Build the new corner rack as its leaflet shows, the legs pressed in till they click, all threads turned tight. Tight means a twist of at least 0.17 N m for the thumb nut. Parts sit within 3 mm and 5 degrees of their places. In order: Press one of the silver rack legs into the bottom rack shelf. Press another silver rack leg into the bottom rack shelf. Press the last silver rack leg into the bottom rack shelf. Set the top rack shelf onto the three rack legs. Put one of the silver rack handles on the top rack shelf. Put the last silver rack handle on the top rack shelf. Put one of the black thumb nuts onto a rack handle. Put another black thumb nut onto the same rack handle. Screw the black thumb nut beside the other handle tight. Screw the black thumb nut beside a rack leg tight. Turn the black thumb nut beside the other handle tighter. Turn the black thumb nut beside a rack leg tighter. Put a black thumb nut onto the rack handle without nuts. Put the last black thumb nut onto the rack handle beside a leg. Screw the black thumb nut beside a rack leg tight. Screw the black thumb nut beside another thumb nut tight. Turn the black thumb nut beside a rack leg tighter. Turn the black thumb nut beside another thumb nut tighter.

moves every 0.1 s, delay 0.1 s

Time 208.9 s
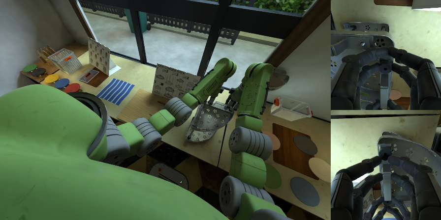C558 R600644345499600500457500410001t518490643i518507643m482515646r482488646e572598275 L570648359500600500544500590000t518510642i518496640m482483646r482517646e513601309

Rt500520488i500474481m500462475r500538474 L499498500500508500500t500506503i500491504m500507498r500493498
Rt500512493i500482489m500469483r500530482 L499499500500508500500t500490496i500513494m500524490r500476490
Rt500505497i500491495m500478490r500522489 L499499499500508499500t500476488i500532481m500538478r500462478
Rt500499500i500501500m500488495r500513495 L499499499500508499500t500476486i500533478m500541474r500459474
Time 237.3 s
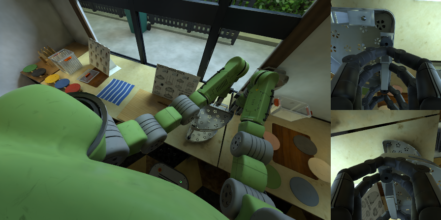C558 R608650340500600500443500418000t518490642i518503640m482518646r482484645e575603272 L580644354500600500543500590000t518506642i518496641m482486646r482512646e519597308

Rt500485505i500521507m500503501r500495501 Lt500498499i500504498m500518492r500481491
Rt500487504i500519506m500505501r500493501 Lt500505502i500494503m500509497r500491497
Rt500493502m500505501r500493501 Lt500508503i500490504m500504499r500495499
R499499499 Lr500495498
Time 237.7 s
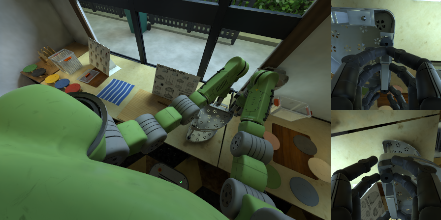C558 R608650340500600500444500417030t518476646i518522647m482521646r482479646e575603272 L579644355500600500543500590000t518508643i518493643m482485646r482513647e519597308

Ri500501500m500501500r500499500 Lt500496498i500506497m500517493r500482492
Rt500501500 Lt500481490i500526485m500532482r500467481
Ri500499500r500501500 Lt500473484i500536475m500542472r500458471
Lt500481489i500526482m500539474r500460473
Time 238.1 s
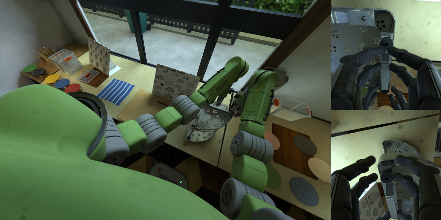C558 R608650340500600500444500417033t518475646i518525647m482523647r482476646e575602272 L579644355500600500543500590000t518506642i518496641m482486646r482512646e519597308

Lt500488493i500517490m500532482r500468481
R498499499t500501500i500499500 Lt500495497i500508496m500523489r500476488
Lt500502501i500499501m500514495r500486494
Lt500509503i500489505m500504499r500495498
Lr500495498
Lt500503501i500496502m500508497r500491497
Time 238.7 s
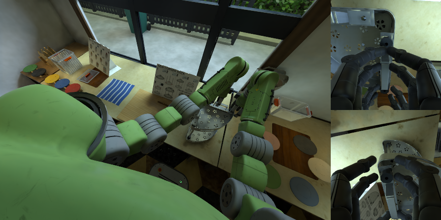C558 R608650340500600500444500417030t518477646i518523647m482523647r482477646e575603272 L579644355500600500543500590004t518511644i518491644m482485647r482513647e519597308

Lt500486494i500518491m500525488r500474487
Lt500475486i500534478m500538476r500461475
Lt500475486i500533477m500541472r500458471
R499499500501494500500 Lt500485491i500522486m500536478r500464477
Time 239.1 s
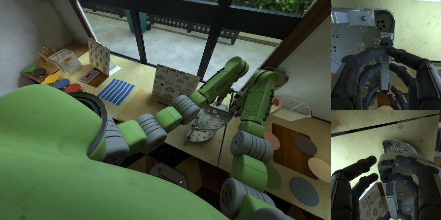C558 R608650340500600500444500417030t518477646i518523647m482523647r482477646e575603272 L579644355500600500543500590000t518506641i518496641m482486646r482512646e519597308

R500499502501479500500 Lt500492496i500513493m500527486r500472485
R501499503500467500500 Lt500498499i500504498m500518492r500481491
R500498504500462500500 Lt500505502i500494503m500509497r500491496
R500498504500468500500t500504500i500495500m500496500r500504500 Lt500508503i500490504m500504499r500495498
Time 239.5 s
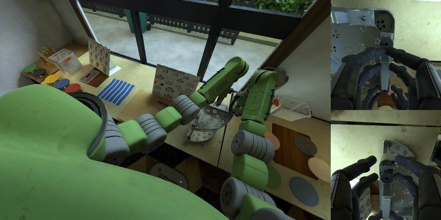C558 R609650342500600500475500403030t518477646i518523647m482523647r482477646e575600273 L579644355500600500543500590000t518507642i518495641m482486646r482512646e519597308

R499499501500484499500t500509500i500489500m500490500r500510500
Rt500502500i500495499m500496499r500504499 Lt500496498i500506497m500517493r500482492
R498499499500499500500t500509496i500484493m500484493r500515494 Lt500481490i500526485m500532482r500467481
Rt500517491i500473485m500470485r500528485 Lt500473484i500536476m500541472r500458471
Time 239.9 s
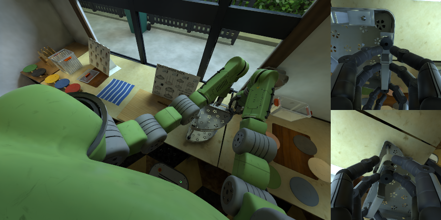C558 R609649343500600500497500400017t518482646i518516646m482519647r482481647e575599274 L579644355500600500543500590003t518510643i518491643m482486646r482513647e519597308

R499499499501501500500t500526486i500464477m500460476r500539476 Lt500481489i500526482m500539474r500460473
Rt500519490i500475484 Lt500488493i500517490m500531482r500468481
R499498499500500500500t500512494i500485491m500467482r500532482 Lt500495497i500508496m500523489r500476488
Rt500505497i500494497m500475489r500524489 Lt500502500i500499501m500513495r500485494
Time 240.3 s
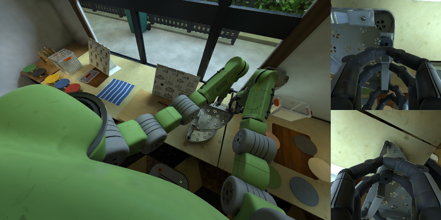C558 R609650342500600500497500400000t518492642i518501639m482517645r482483645e575599273 L579644355500600500543500590000t518506642i518496641m482487646r482512646e519597308

Rt500498500i500503501m500484494r500515494 Lt500508503i500489505m500504499r500495499
Rt500491503i500512505m500494499r500505499 Lt500508503m500504499r500495498
Rt500488504i500516506m500499500r500501500 Lt500503501i500496502m500508497r500491496
R499499499500501500500t500493502i500510504m500495498r500504499 Lt500487494i500518491m500525488r500474487
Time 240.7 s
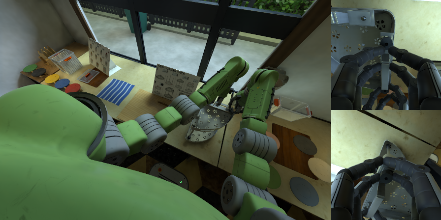C558 R609650343500600500498500400005t518486644i518508642m482518646r482482646e575599274 L580644355500600500543500590010t518514644i518487645m482485646r482514647e519597308

R498499498500504500500t500510496i500488494m500478490r500521491 Lt500475486i500534478m500538476r500461474
R498499497500507500500t500524488i500469481m500463479r500535480 Lt500475486i500533477m500541473r500458471
R498499498500508500500t500524487i500467479m500460476r500539476 Lt500485492i500522486m500535479r500463477
R499498498500508500500t500514492i500481488m500463478r500537478 Lt500492496i500513493m500527486r500472485
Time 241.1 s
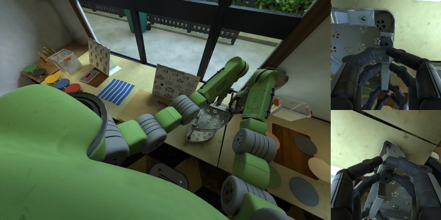C558 R609650342500600500490500400000t518492641i518502639m482517645r482483645e575600273 L579644355500600500543500590000t518505641i518496641m482487646r482512646e519597308

R499498498500508500500t500507496i500490495m500471485r500528485 Lt500499499i500504498m500518492r500481491
R498498498500508500500t500500499i500499500m500480491r500519491 Lt500505502i500494503m500508497r500490497
R498499498500508499500t500493502i500508504m500489496r500510496 Lt500508503i500490504m500504499r500495499
R498499498500508500500t500487504i500517507m500499500r500500501 Lm500504499
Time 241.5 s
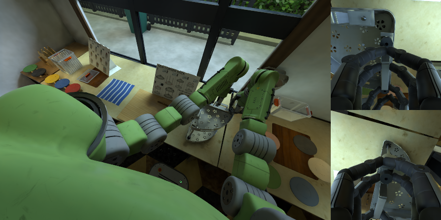C558 R609650342500600500479500402000t518490641i518502639m482517645r482483645e575600273 L579644355500600500543500590000t518509643i518493643m482486646r482513647e519597308

R498499498500508500500t500489504i500516506r500501500 Lt500495498i500506497m500516493r500482492
R498498498500508500500t500502500i500499499m500486495r500513495 Lt500481490i500526485m500532482r500467481
R498499498500508500500t500519492i500476487m500470485r500529485 Lt500473484i500536475m500541472r500458470
R498499498500508500500t500527486i500464477m500460475r500539476 Lt500481489i500526482m500539475r500460473
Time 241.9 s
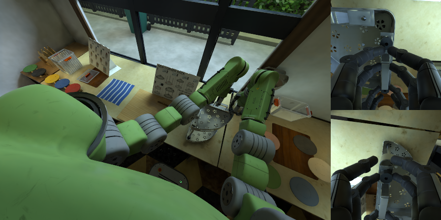C558 R609649341500600500467500405014t518483644i518513643m482518646r482483645e575601273 L579644355500600500543500590000t518506641i518495641m482487646r482512646e519597308

R498499497500508500500t500520489i500473483m500461476 Lt500489494i500517490m500531483r500467481
R498499497501508500500t500510495i500486493m500467482r500532483 Lt500495497i500508496m500522489r500476488
R498498498501509500500t500503499i500495499m500475489r500524489 Lt500502501i500499501m500513495r500485494
R498498498500509500500t500497501i500504502m500484494r500514494 Lt500509503i500489505m500504499r500495499
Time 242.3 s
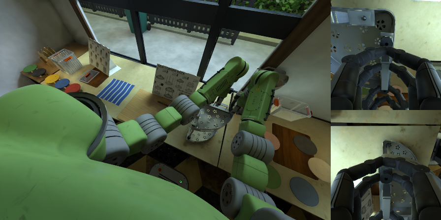C558 R609650341500600501456500410000t518491641i518502638m482517645r482484645e575602272 L579644355500600500543500590000t518506642i518495641m482486646r482512646e519597308

R498499499500508500500t500490503i500513505m500494498r500505498 Lm500504499
R498499499500508500500t500488504i500517506m500499500r500500501 Lt500503501i500496501m500508497r500491496
R498498498500508500500t500499500i500502501m500486495r500513495 Lt500487494i500518491m500524488r500474487
R498499498500508500500t500516493i500480489m500470485r500528486 Lt500475486i500534478m500538476r500461474
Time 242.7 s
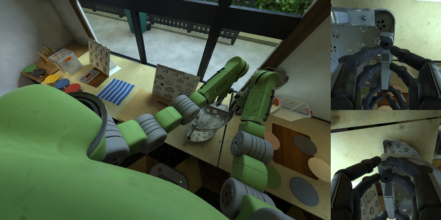C558 R608649340500600501446500416017t518481644i518514644m482519646r482482646e575603272 L580644355500600500543500590010t518513644i518488645m482486646r482513647e519597308

R498499498500508500500t500526486i500466478m500460475r500539476 Lt500475486i500533478m500541473r500458471
R498499498500508499500t500519490i500473483m500461476r500537477 Lt500484492i500521487m500535479r500464477
R498499497500509499500t500510496i500486493m500467482r500531483 Lt500491496i500513493m500527486r500472485
R499499497500508500500t500503499i500495499m500475489r500523489 Lt500498499i500504499m500518492r500481491
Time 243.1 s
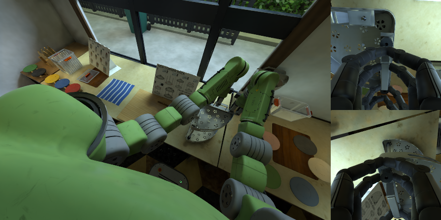C558 R608650340500600501436501423000t518492640i518501638m482517645r482484645e574604271 L580644354500600500543500590000t518506642i518496641m482487646r482512646e519597308

R499499498500505500500t500496502i500504503m500484495r500514495 Lt500505502i500494503m500508497r500490497
Rt500495502i500507503m500487496r500511496 Lt500508502i500490504m500504499r500495498
R499499499500500500500t500492502i500512504m500493497r500505498 Lt500507502
Rt500489504i500517506m500501500r500497501 Lt500496498i500506497m500517493r500482492
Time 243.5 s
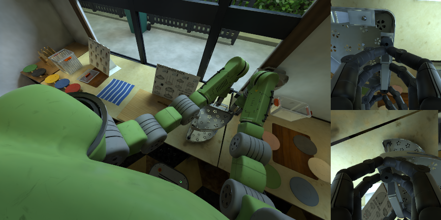C558 R608650340500600500432500427002t518487643i518506641m482518646r482484645e574604271 L580644355500600500543500590006t518512644i518489644m482485646r482513647e519597308

Rt500489504i500517505m500505501r500494501 Lt500481491i500526485m500532482r500467481
Rm500505501r500493501 Lt500473485i500536476m500541473r500458471
Rt500497501i500506501m500505501 Lt500481489i500526483m500539475r500460473
Rm500502500r500498500 Lt500488493i500517490m500532482r500468481
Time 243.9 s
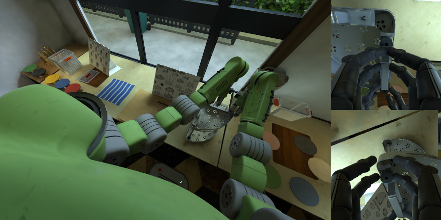C558 R608650340500600500432500427031t518476647i518523646m482522646r482478646e574604271 L579644355500600500543500590000t518506642i518496641m482486646r482512646e519597308

Lt500495497i500508496m500523489r500477488
Rt500501500i500499500 Lt500502500i500499501m500514495r500486494
Lt500509503i500489505m500504499r500495499
Li500490504
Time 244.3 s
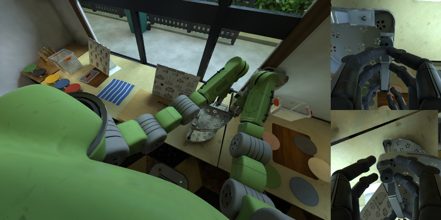C558 R608650340500600500432500427031t518476647i518524646m482523646r482477646e575604271 L579644355500600500543500590000t518509643i518493642m482486646r482513647e519597308

Lt500504502i500494502m500506498r500493497
Lt500501501i500498501m500505498r500495498
Lt500505501i500494501m500498499r500502499
Lt500511502i500489502m500492500r500509500
Lt500511501i500488501m500491500r500511500
